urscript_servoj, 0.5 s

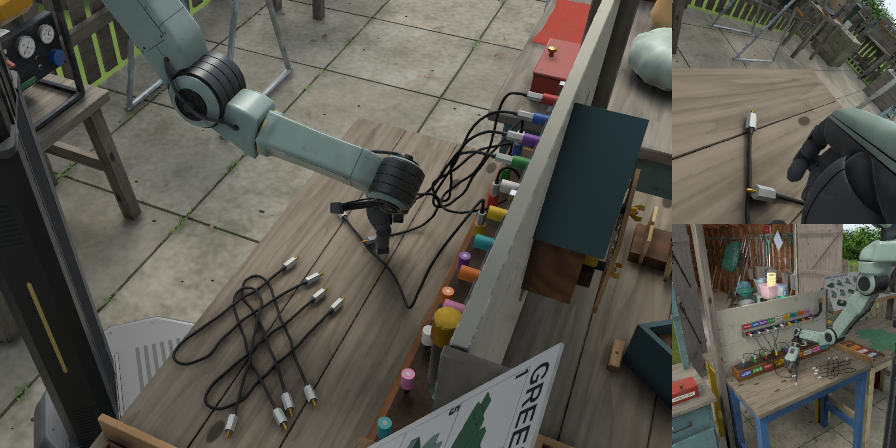R joints 41 29 53 -145 97 64, 534 -246 40, 5 0 -100, 28 96 2, 26, tips 22 24 128, 22 87 130, 8 52 90, -13 48 80. Torso joints 822. Base. Camera 163 -1175 980, 21 70 -68, 96 -29 0
servoj([0.7140, 0.5142, 0.9199, -2.5274, 1.6872, 1.1145])
rq_move(197)
set_thumb([0.022, 0.024, 0.128])
set_index([0.022, 0.087, 0.130])
set_middle([0.008, 0.052, 0.090])
set_ring([-0.013, 0.048, 0.080])
set_torso([0.822])
set_base([0.000, 0.000, 0.0000])

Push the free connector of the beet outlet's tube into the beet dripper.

servoj([0.6768, 0.5682, 0.7819, -2.5524, 1.6587, 0.9852])
rq_move(212)
set_thumb([0.022, 0.029, 0.128])
set_index([0.022, 0.082, 0.130])
set_base([0.000, 0.000, 0.0004])
